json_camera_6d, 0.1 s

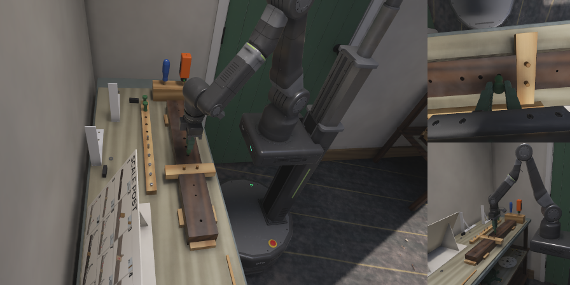R -86 4 1057, -17 70 69, 21 71 -67, 20. Base. Camera 871, 17 -70 -69
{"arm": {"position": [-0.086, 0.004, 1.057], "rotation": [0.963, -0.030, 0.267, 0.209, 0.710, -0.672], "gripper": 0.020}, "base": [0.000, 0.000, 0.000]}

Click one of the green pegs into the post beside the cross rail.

{"arm": {"position": [-0.088, 0.006, 1.058], "rotation": [0.963, -0.031, 0.267, 0.209, 0.710, -0.673], "gripper": 0.000}, "base": [0.000, 0.000, 0.000]}
